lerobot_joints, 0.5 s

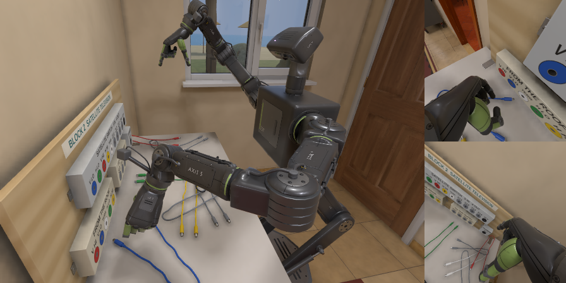R joints 144 53 -95 93 -79 98 -140, 432 -273 456, 0 0 -100, 100 0 0, 72, tips 15 -12 123, 15 105 124, 6 44 75, -10 40 66, -21 39 60. L joints 92 47 -95 96 63 -76 139, 594 226 104, 35 -47 -81, -31 -88 37, 10, tips 17 -29 106, 17 -65 108, 6 -44 74, -10 -40 66, -21 -39 60. Torso joints 374. Base. Camera 478 693 574, -20 -87 -45, -98 21 3
{"right_j1.pos": 143.8, "right_j2.pos": 52.8, "right_j3.pos": -95.4, "right_j4.pos": 92.9, "right_j5.pos": -79.4, "right_j6.pos": 97.6, "right_j7.pos": -139.6, "right_grip.pos": 75, "right_thumb_x.pos": 15.1, "right_thumb_y.pos": -12.3, "right_thumb_z.pos": 123.0, "right_index_x.pos": 15.2, "right_index_y.pos": 105.4, "right_index_z.pos": 123.7, "right_middle_x.pos": 6.0, "right_middle_y.pos": 43.5, "right_middle_z.pos": 74.7, "right_ring_x.pos": -10.0, "right_ring_y.pos": 39.7, "right_ring_z.pos": 66.3, "right_little_x.pos": -21.2, "right_little_y.pos": 38.8, "right_little_z.pos": 59.7, "left_j1.pos": 91.6, "left_j2.pos": 46.5, "left_j3.pos": -95.2, "left_j4.pos": 95.8, "left_j5.pos": 62.8, "left_j6.pos": -75.6, "left_j7.pos": 139.1, "left_grip.pos": 11, "left_thumb_x.pos": 17.2, "left_thumb_y.pos": -28.9, "left_thumb_z.pos": 106.4, "left_index_x.pos": 17.4, "left_index_y.pos": -64.8, "left_index_z.pos": 108.1, "left_middle_x.pos": 6.4, "left_middle_y.pos": -43.8, "left_middle_z.pos": 73.8, "left_ring_x.pos": -9.5, "left_ring_y.pos": -40.2, "left_ring_z.pos": 65.9, "left_little_x.pos": -20.8, "left_little_y.pos": -39.4, "left_little_z.pos": 59.6, "t1.pos": 373.7, "forward.pos": 0.0, "left.pos": 0.0, "turn_left.pos": 0.0}

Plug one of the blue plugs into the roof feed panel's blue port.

{"right_j1.pos": 144.0, "right_j2.pos": 52.6, "right_j3.pos": -95.3, "right_j4.pos": 92.6, "right_j5.pos": -79.3, "right_j6.pos": 97.7, "right_j7.pos": -139.7, "right_grip.pos": 75, "right_thumb_x.pos": 14.9, "right_thumb_y.pos": -12.0, "right_thumb_z.pos": 123.1, "right_index_x.pos": 15.0, "right_index_y.pos": 105.6, "right_index_z.pos": 124.2, "right_middle_x.pos": 5.9, "right_middle_y.pos": 43.5, "right_middle_z.pos": 74.6, "right_ring_x.pos": -10.0, "right_ring_y.pos": 40.4, "right_ring_z.pos": 65.9, "right_little_x.pos": -20.5, "right_little_y.pos": 38.6, "right_little_z.pos": 60.0, "left_j1.pos": 89.9, "left_j2.pos": 40.6, "left_j3.pos": -102.4, "left_j4.pos": 92.8, "left_j5.pos": 48.3, "left_j6.pos": -68.9, "left_j7.pos": 133.8, "left_grip.pos": 11, "left_thumb_x.pos": 17.0, "left_thumb_y.pos": -28.7, "left_thumb_z.pos": 106.5, "left_index_x.pos": 17.4, "left_index_y.pos": -64.4, "left_index_z.pos": 108.1, "left_middle_x.pos": 6.4, "left_middle_y.pos": -43.9, "left_middle_z.pos": 73.5, "left_ring_x.pos": -9.6, "left_ring_y.pos": -39.5, "left_ring_z.pos": 65.4, "left_little_x.pos": -21.4, "left_little_y.pos": -39.4, "left_little_z.pos": 58.9, "t1.pos": 372.1, "forward.pos": 0.1, "left.pos": 0.0, "turn_left.pos": 0.0}
